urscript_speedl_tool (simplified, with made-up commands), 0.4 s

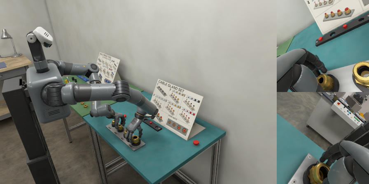R -102 910 1145, 0 100 0, -80 0 -60, 58, tips 17 9 124, 27 84 125, 6 84 125, -13 40 67. L -211 911 1292, 0 100 0, -50 0 -86, 40, tips 17 -18 124, 26 -75 125, 6 -75 124, -13 -41 66. Base. Camera 959, -4 45 89, 100 9 0

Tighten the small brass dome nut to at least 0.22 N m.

right: speedl(in_tool([0.000, 0.000, 0.000, 0.00, 0.00, 0.00]), a=5)
right: rq_move(127)
right: set_thumb([0.000, 0.012, 0.000])
right: set_index([0.000, -0.013, 0.000])
right: set_middle([0.000, -0.011, 0.000])
right: set_ring([0.000, 0.000, 0.000])
left: speedl(in_tool([0.000, 0.000, 0.000, 0.00, 0.00, 0.00]), a=5)
left: rq_move(173)
left: set_thumb([0.000, -0.014, 0.000])
left: set_index([-0.001, 0.014, 0.000])
left: set_middle([0.000, 0.008, 0.000])
left: set_ring([0.000, 0.000, 0.000])
set_base([0.000, 0.000, 0.000])
